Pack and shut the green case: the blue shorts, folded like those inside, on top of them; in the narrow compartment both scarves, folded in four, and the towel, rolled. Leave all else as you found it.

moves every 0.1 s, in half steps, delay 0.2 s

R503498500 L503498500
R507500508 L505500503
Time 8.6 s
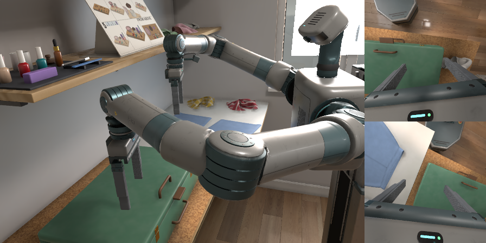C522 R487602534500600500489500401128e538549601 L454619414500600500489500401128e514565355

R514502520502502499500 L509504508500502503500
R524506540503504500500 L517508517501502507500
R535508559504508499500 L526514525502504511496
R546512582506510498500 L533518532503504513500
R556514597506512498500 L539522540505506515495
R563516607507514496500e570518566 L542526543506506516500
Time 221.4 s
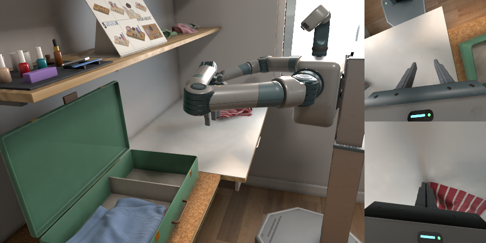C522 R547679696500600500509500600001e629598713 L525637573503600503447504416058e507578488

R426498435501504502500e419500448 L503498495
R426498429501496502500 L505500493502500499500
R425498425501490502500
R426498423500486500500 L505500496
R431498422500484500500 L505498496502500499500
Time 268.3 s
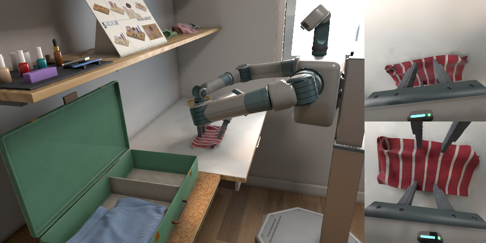C522 R516684638500600500463500407053e589602679 L543682627466593514462500408052e514616551

L500506500
R502502499 L500506500
L500506500
R503502500 L497506500
R503502500500500500503 L497506500
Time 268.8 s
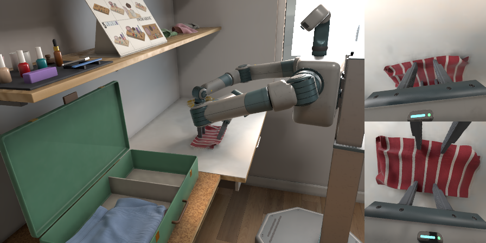C522 R516685638500600500463500407050e589603679 L542684627466593514462500408052e515617550

hold
R500502500
R500502500500500500497
hold
hold
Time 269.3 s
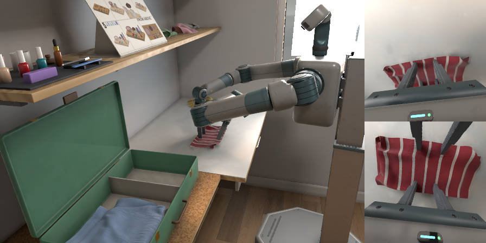C522 R516685638500600500463500407053e589603679 L542684628466593514462500408052e515617550

hold
hold
L500504500
R502504499500500500503
hold
R502504499500500500497
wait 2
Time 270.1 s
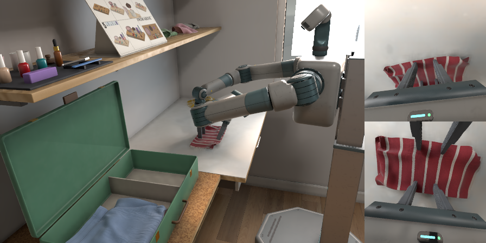C522 R516686638500600500463500407053e589603678 L542684628466593514462500408052e515617550

R503502500
hold
R503504500
R503504500500500500503
hold
R503504500500500500497
hold
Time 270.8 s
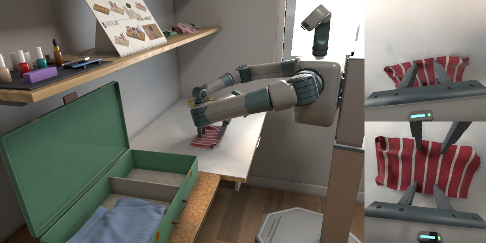C522 R516686638500600500463500407053e589603679 L542684628466593514462500408053e515617550

hold
hold
hold
R503504500500500500495 L500504500500500500492
hold
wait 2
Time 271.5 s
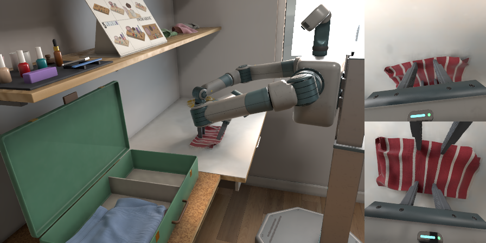C522 R516686638500600500463500407045e589603679 L542684628466593514462500408044e515617550

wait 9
L500506500
hold
L502504499
hold
hold
L500506500
hold
hold
L502504499
hold
hold
L500506500
hold
L502504499
hold
hold
L500506500
hold
hold
L502504499
hold
hold
L500506500
hold
L502504499
hold
hold
L500506500
hold
hold
L502504499
hold
hold
L500506500
hold
L502504499
hold
R502504499500500500492 L502506499500500500493
hold
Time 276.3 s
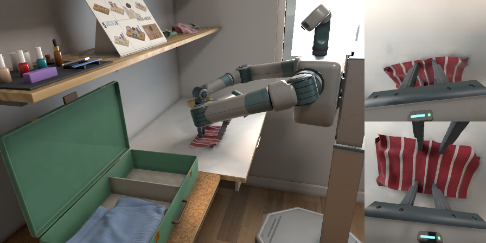C522 R516686638500600500463500407045e589603679 L542684628466593514462500408045e515617550

L502506499500500500497
hold
R503504500500500500492 L502504499500500500495
hold
L502506499500500500497
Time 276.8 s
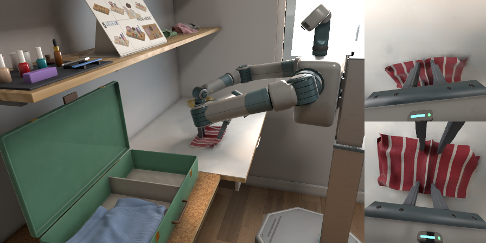C522 R516686638500600500463500407029e589603679 L542684628466593514462500408030e515618550

hold
R503504500500500500493 L502506499500500500495
L502504499
R503504500500500500497
hold
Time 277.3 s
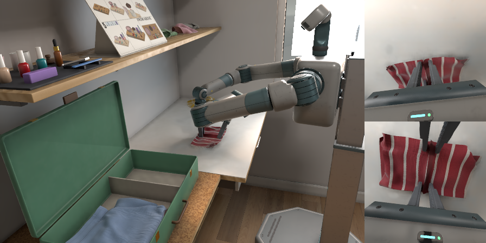C522 R516686638500600500463500407023e589603679 L542684628465593514462500408022e515618550

L500506500
hold
L502504499
hold
R502504499499500498503
L502506499
R503504500500500500497
hold
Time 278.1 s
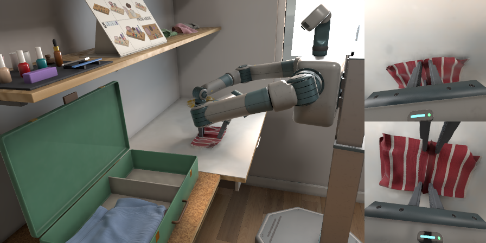C522 R516686638500600500463500407023e590603679 L542684628465593514462500408022e515618550

hold
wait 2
L502504499
R503504500502502499503
hold
L502506499
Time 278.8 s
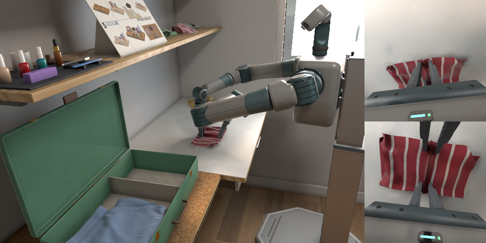C522 R516686638500600500463500407020e590603679 L542684628465593514462500408022e515618550

R502504499500500500497
hold
hold
L502504499
hold
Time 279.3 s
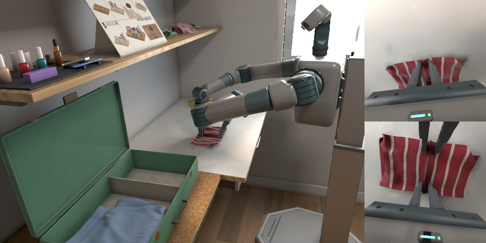C522 R516686638500600500462500407020e589603679 L542684628465593514462500408022e515618550

L502506499
hold
R503504500500500500503
hold
L502504499
R503504500500500500497
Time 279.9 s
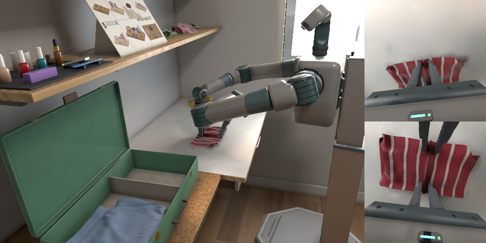C522 R516686638500600500462500407023e589603679 L542684628465593514462500408022e515618550

L502506499
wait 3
L502504499
R503504500500500500503
L502506499
hold
R503504500500500500497
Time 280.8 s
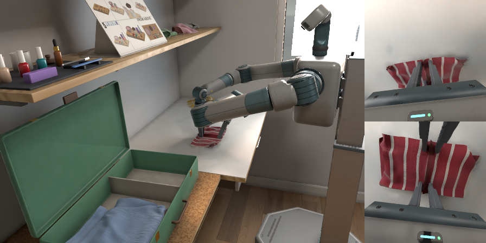C522 R516686638500600500462500407022e589603679 L542684628465593514462500408022e515618550

hold
L502504499
hold
L502506499
hold
R503504500500500500503
hold
L502504499
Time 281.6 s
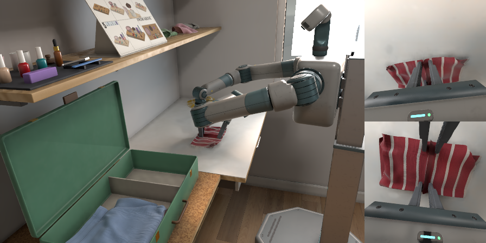C522 R516686638500600500462500407020e590603679 L542684628465593514462500408022e515618550

R503504500500500500497
L502506499
hold
R503504500500500500495 L502506499500500500493
hold
R500504500499500498497 L502504499
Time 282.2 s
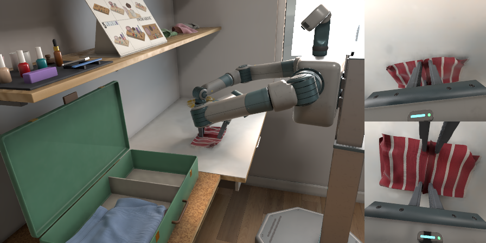C522 R516686638500600500462500407020e590603679 L542684628465593514462500408022e515618550

L502504499500500500497
R502504499500500500496 L502506499500500500493
hold
R502504499500500500497
hold
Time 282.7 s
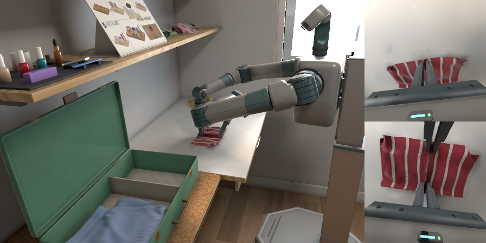C522 R516686638500600499462500408009e589604679 L542684628465593514462500407008e515618550

R503504500500500500497 L502504499500500497497
hold
L500506500500500500497
hold
hold
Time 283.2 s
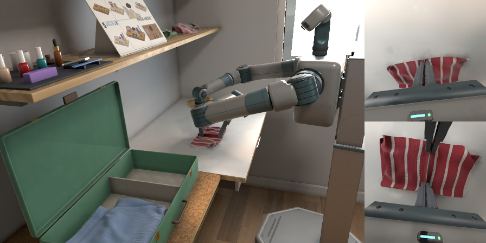C522 R516686638500600500462500407002e589604679 L542684628466593515462501407004e515618550

hold
L502504499
R502506499
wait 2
R503496500 L502498499
R503486500 L502488499
R503470500 L502474499
R502452499 L503458497
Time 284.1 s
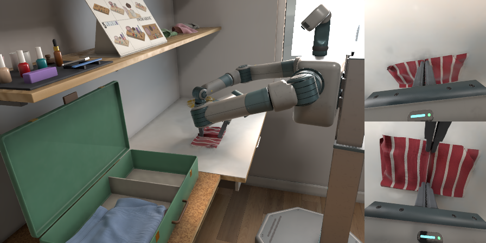C522 R516686638500600500462500407002e589603679 L542684628465593515462500407003e515618550

R503436497 L506442498
R503428497502498499500 L506434498499500498500
R503424500 L504428499e491452511
R503424500502500499500 L503426497e487436509
R504422499500504500500 L505426496500504500500e483422504
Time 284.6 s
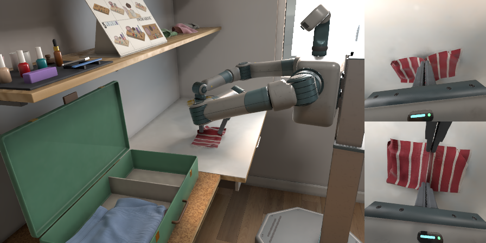C522 R516677638500600500462500407002e590598680 L542676627465593515462500407003e514614551

R506422498500508500500 L505424493500508500500e484422500
R507422496500512500500 L507424489500512500500e484432490
R507422496500514500500 L504424486499514498500e487444485
R507422496500516500500 L504424483499516498500e489446484
R509424495500516500500 L503424482499516498500
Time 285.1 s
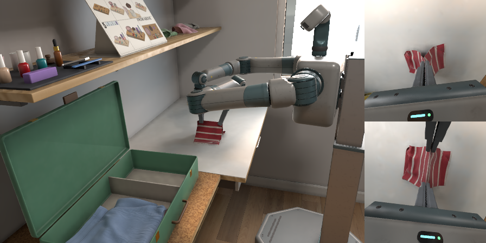C522 R517662638500600500459500409002e589590681 L543662627466593516459500409003e511600552

R512430495500514500500 L503430479500514500500
R512436495500512500500 L503436479500512500500
R510448497500510500500 L503448482498510501500e492458481
R509460498500508500500 L504460486498508501500e494456487
R506476498 L503474492e495468491
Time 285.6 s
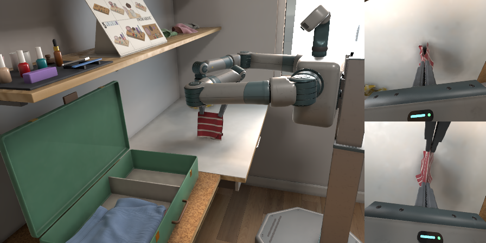C522 R518648637500600500451500413002e590582682 L543648623468593519450501413003e508590548

Le498484491
hold
hold
hold
hold
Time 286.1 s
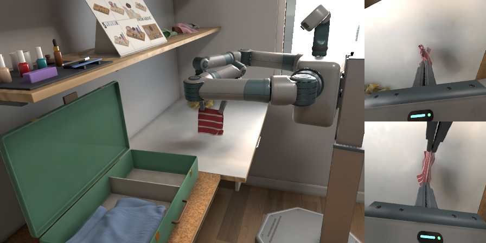C522 R519643637500600500448500415002e590579682 L543643622469593519447500415003e508585546

hold
hold
hold
hold
hold
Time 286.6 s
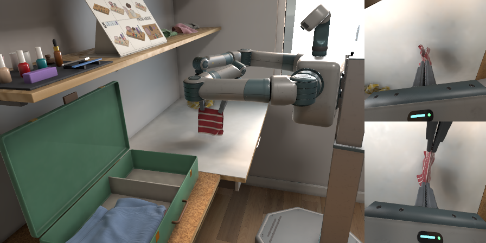C522 R519643637500600500448500415002e590579682 L543643622469593519447500415003e508584546

R504494502500506500500 L502494499500506500500
R505490506498512501500 L499490496498510501500
R509482511498520504500 L498482494498518501500
R513476515497526505500 L495478491498526504500
R517470517497532505500 L494472490497534505500
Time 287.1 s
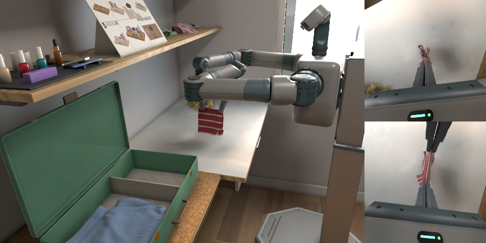C522 R519643637500600500446500416002e591579683 L543642621469593520445500416003e508584545

R520468520495538507500 L491468489495538507500
R523466520495542507500 L491464489495540507500
R523466520495544507500 L490464488495542507500
R524466519495544507500 L491466489495544507500
R524466516494544508500 L491468489495544507500
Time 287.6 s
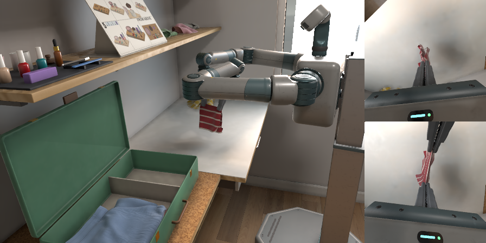C522 R522637640496600498429496430002e596577688 L541637620471592524429496430003e506580540

R525468513494544508500 L491468492494544508500
R525470510494544508500 L492470494494542508500
R525472508495544507500 L492472497495542507500e497480466
R525472505495544507500 L492472497497542508500
R525472502498542507500 L492472497499544508500
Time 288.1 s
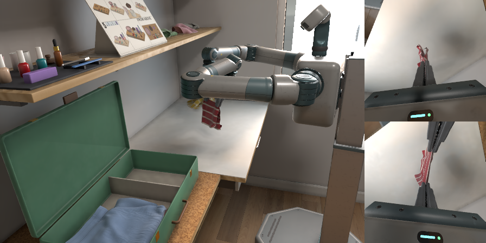C522 R526631644490599496412489454002e602574695 L539631618474592529412490454003e505576532

R526474499499542508500 L493474498499544508500
R527474498499542508500 L492474499501544510500
R529476497499544508500 L493476501501544510500
R531476497501544507500 L491476502502544509500
R531476497501544507500 L493476501502544509500
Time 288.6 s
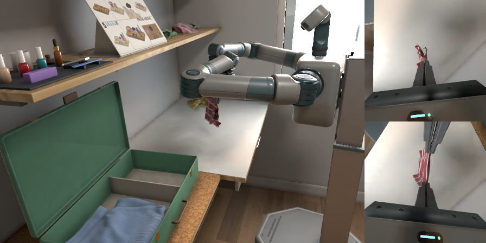C522 R531626644484599498403484482002e607571699 L537626618479591535403484482003e504573525

R531476497502544509500 L493476501502544509500
R533478495502544509500 L493478501502544509500
R536480496502544509500 L493478501502544509500
R536480496501544510500 L494480502502542509500
R537480497501544510500 L494480502501542510500
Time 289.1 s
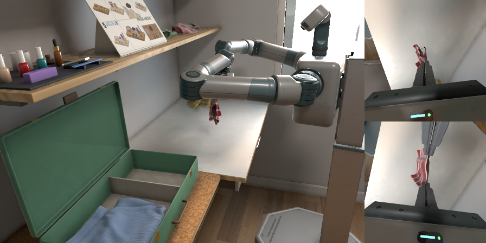C522 R537622644478598505403478512002e610567700 L535622618485590541403478512003e504573517

R537482494499542508500e508478501 L494482502501542510500
R537484494501540507500e506474498 L496484501501540510500
R534486494501536507500 L496486501502536509500
R527488495501530504500 L497488500502530506500
R522492495501522504500 L497492500501522504500
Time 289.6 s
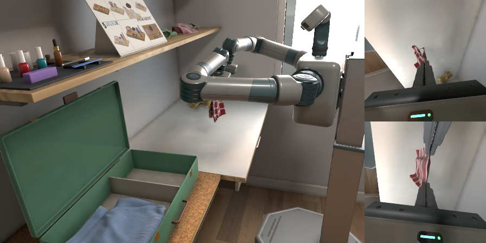C522 R543618643475596512412472539002e612562701 L533619619492589545412472538003e504574513

R513494497 L500494500500514503500
hold
R506498500
R504498502500502500500
hold
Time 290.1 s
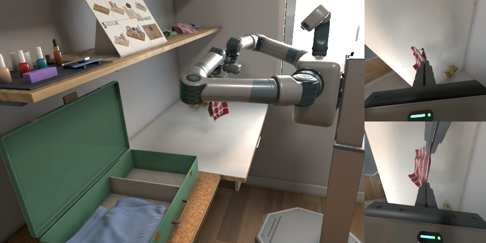C522 R547617642474595517420469551002e613560700 L532617619496588547419470551003e504575511

R503498500 L502498499
hold
B500505502
B499514505
B498525509
B497535513
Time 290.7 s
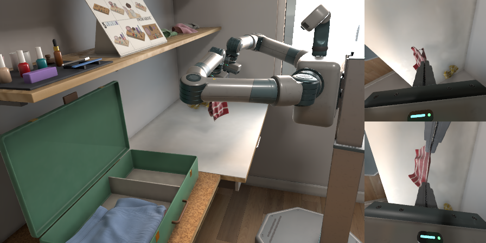C522 R547617642474595516420469551002e612559700 L532617618496588546419470551003e504575510

B496544517
B495552520
B495558522
B494563524
B494566526
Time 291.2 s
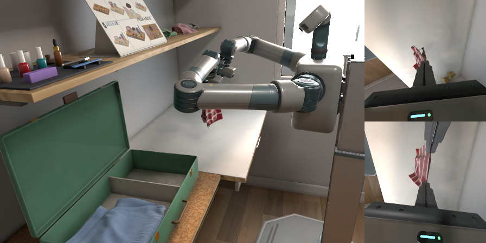C522 R534617618473595515417469547002e596559679 L520617594494588546417470547003e498575484

B493568526
B493569526
B493568526
B494564525
B495558523
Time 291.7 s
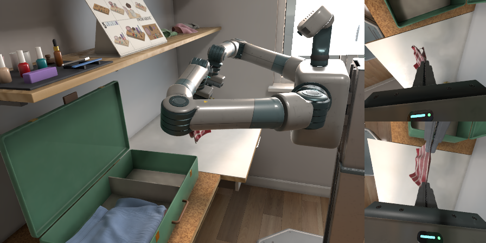C522 R513617575472595513413470539002e570559641 L502617549490588546413470539003e490575438

B495552520
B496545517
B497536514
B498526510
B499515506
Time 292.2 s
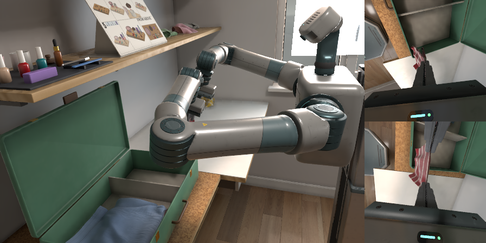C522 R499617535471595511410470532002e550560607 L490617509486588545410470532003e487575398

hold
hold
hold
hold
hold
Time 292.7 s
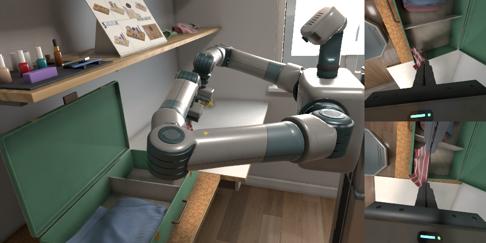C522 R496617526471595510410469530002e545560599 L487617500485588544409470530003e486575388

hold
hold
hold
hold
hold
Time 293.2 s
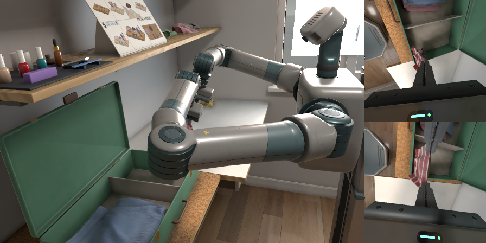C522 R496617526471595510410469530002e545559598 L487617499485588544409470530003e486575387

hold
hold
R493498501501500502500 L493498501500500503500
R481498503503500503500 L480498504501500504500
R463500506502500506500 L461500507502500506500
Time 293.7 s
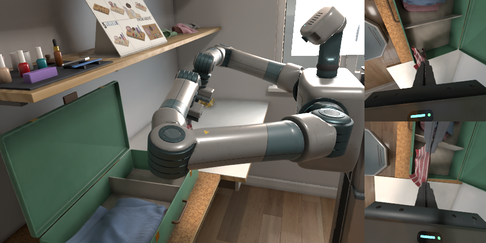C522 R496617526471595510410469530002e545559598 L487617500485588544410470530003e486575388

R447502509502500509500 L446502507502502509500
R431504512502502511500 L430504510503502510500
R422506514503502513500 L420504514503502513500
R418508515505502515500 L414508516505502515500
R415510518506500516500 L412510517506500516500
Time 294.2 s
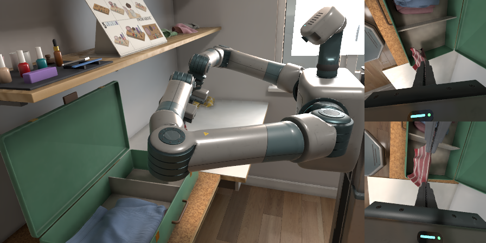C522 R488618527468594511411466530002e544561597 L479618501482587545411466530003e486576388

R415514520506500516500 L412514520506500516500
R416518525506500516500 L415518523506500516500e495522515
R417524529506500516500 L416524528506500516500e494520518
R418528531506500516500e490524495 L418528531506500516500e493526522
R420532532505500515500e490534495 L420532532506500516500e494530526
